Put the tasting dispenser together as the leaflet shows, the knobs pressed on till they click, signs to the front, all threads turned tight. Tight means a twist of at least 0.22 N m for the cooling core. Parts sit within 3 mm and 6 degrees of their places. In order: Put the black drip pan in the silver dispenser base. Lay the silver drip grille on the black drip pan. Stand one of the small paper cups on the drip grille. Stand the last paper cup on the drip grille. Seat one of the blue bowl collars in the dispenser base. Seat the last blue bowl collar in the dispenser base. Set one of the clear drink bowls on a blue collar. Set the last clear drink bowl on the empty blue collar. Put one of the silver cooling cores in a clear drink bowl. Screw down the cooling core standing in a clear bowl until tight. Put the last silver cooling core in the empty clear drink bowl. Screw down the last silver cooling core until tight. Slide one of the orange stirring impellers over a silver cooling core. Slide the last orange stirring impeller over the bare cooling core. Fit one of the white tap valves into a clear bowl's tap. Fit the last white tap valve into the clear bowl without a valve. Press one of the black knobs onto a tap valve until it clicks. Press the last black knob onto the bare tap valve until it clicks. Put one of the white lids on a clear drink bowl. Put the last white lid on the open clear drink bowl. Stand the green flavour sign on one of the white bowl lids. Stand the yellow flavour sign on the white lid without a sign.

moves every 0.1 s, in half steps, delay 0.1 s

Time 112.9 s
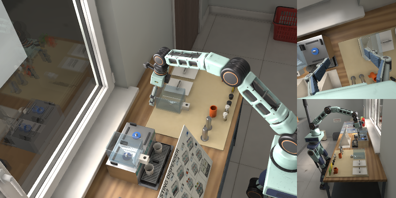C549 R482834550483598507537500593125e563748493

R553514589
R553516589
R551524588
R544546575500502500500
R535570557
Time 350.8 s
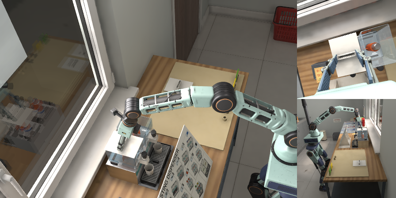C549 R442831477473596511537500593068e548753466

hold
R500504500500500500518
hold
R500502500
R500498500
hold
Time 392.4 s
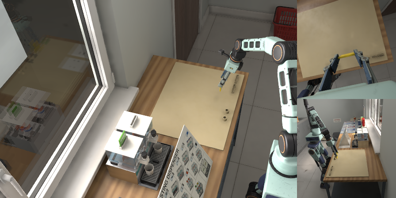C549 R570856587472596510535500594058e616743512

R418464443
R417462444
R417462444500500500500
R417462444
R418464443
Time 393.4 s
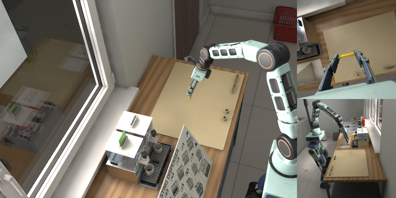C549 R524835556473596511535500593058e595728491

R418464443
R418464443
R418462443
R417462444
R417464444
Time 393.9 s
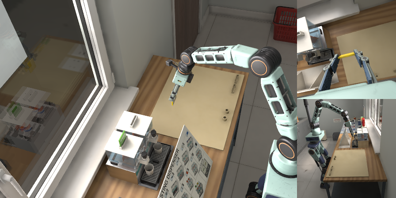C549 R501825540473596510535500594058e586727483

R417464444
R419464445
R418464443
R416464442
R417466444
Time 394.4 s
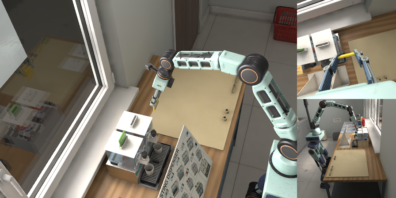C549 R478815524473596510535500594058e574730477

R418464443
R419464445
R422470446
R437500458
R460530473
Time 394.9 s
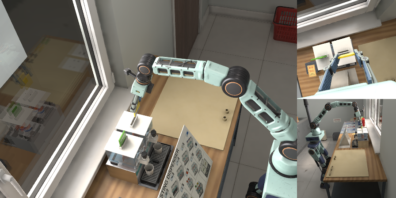C549 R456806509473596510535500594058e559740472

R481540490
R495534498
R500520500
hold
R502500499
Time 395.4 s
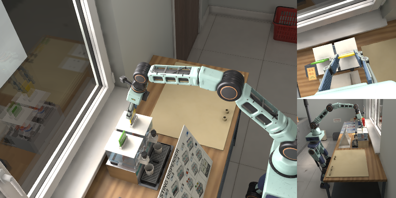C549 R452814507472596510535500594058e555744472

hold
hold
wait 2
R499504498499502498500
R497508499
R497510499
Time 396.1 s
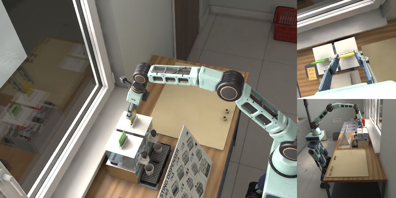C549 R453815507473596510536500593058e554744471

R500510500
R500510500
R501508502
hold
R500502500
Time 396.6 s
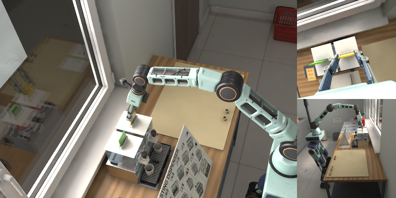C549 R452817507473596510536500593058e554745472

hold
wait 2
R500510500
R500522500
R500522500
R500512500
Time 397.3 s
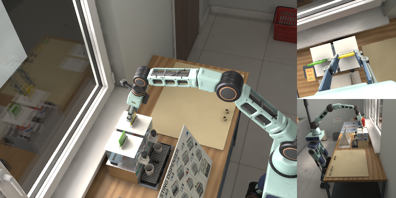C549 R452820507473596510536500593058e554745472

R500504500
hold
hold
R500504500500500500515
hold
hold
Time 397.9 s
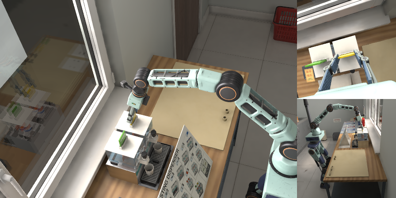C549 R452821507473596510536500593060e554745472

hold
R500498500
hold
hold
hold
R500476500
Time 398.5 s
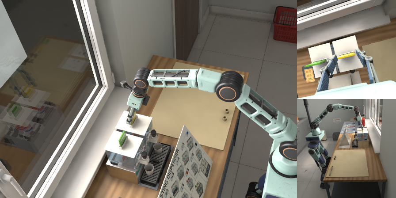C549 R452821507473596510536500593074e554745472

R500452500
R500436500
R504434499
R528442489
R558456478
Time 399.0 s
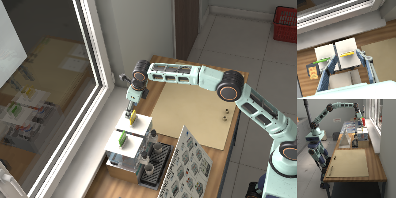C549 R453809507473596510536500593074e555744471

R581472471e581422482
R588490466
R586500467
R580500469
R562500476
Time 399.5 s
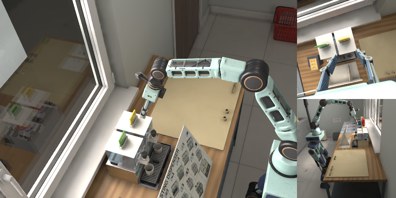C549 R473803499472595511536500593074e575725465

R539500485
R517502494
hold
hold
R500500500
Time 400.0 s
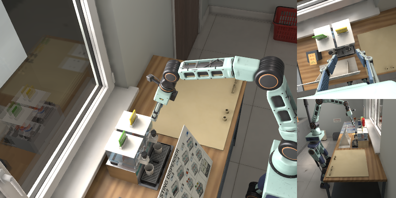C549 R483803495473596510536500593074e583719461

hold
hold
hold
hold
hold
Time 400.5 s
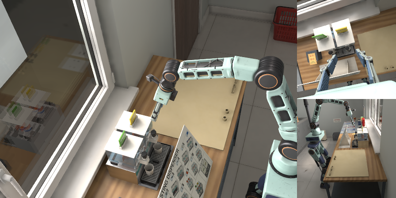C549 R483803495473596510536500593074e583720461

hold
hold
hold
hold
hold
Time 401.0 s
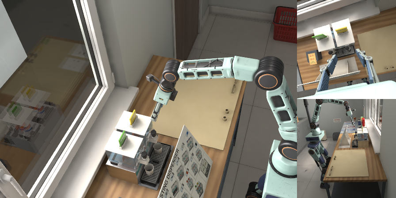C549 R483803495473596510536500593074e583720461

done
